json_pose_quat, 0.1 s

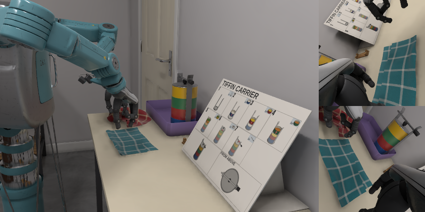R 437 -226 900, -9 -9 -99, 78 62 -12, 22, tips 15 21 124, 15 73 125, 7 43 74. L 408 -8 882, 3 13 -99, -90 42 3, 25, tips 15 -19 125, 15 -75 125, 6 -43 74. Base. Camera 436 -1185 1232, 12 96 -27, 99 -12 2
{"right": {"position": [0.437, -0.226, 0.900], "rotation": [0.021, -0.433, -0.899, 0.058], "gripper": 0.022, "thumb": [0.015, 0.021, 0.124], "index": [0.015, 0.073, 0.125], "middle": [0.007, 0.043, 0.074]}, "left": {"position": [0.408, -0.008, 0.882], "rotation": [0.050, -0.534, 0.842, 0.049], "gripper": 0.025, "thumb": [0.015, -0.019, 0.125], "index": [0.015, -0.075, 0.125], "middle": [0.006, -0.043, 0.074]}, "base": [0.000, 0.000, 0.000]}

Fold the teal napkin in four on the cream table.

{"right": {"position": [0.442, -0.233, 0.917], "rotation": [0.030, -0.384, -0.919, 0.079], "gripper": 0.023, "thumb": [0.015, 0.020, 0.124], "middle": [0.007, 0.044, 0.073]}, "left": {"position": [0.416, -0.014, 0.892], "rotation": [0.064, -0.469, 0.879, 0.064], "gripper": 0.029, "thumb": [0.015, -0.015, 0.125], "index": [0.015, -0.079, 0.125], "middle": [0.006, -0.043, 0.073]}}
